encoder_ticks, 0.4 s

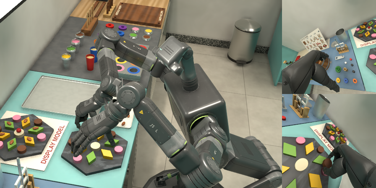R joints 131 28 -100 117 -109 86 -83, 525 -57 69, 0 0 -100, 99 -12 0, 18, tips 15 23 124, 15 69 125, 7 44 69, -10 41 61, -21 40 56. L joints 146 54 -83 92 91 -97 39, 546 288 299, 0 0 -100, -100 0 0, 96, tips 15 12 123, 21 -106 124, 4 -106 125, -13 -107 122, -28 -104 102. Torso joints 95. Base. Camera 687 1130 1139, -25 -76 -60, -96 26 7
3537,2365,915,3378,809,3023,1106,18,15,23,124,15,69,125,7,44,69,-10,41,61,-21,40,56,3708,2659,1101,3100,3079,942,2491,96,15,12,123,21,-106,124,4,-106,125,-13,-107,122,-28,-104,102,95,0,0,2048

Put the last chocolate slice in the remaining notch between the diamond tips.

3541,2171,939,3285,838,3039,1165,3,15,28,124,15,64,125,7,44,69,-10,41,61,-21,40,56,3712,2657,1103,3099,3080,940,2490,96,15,12,123,21,-106,124,4,-106,125,-13,-107,122,-28,-104,102,93,0,0,2048
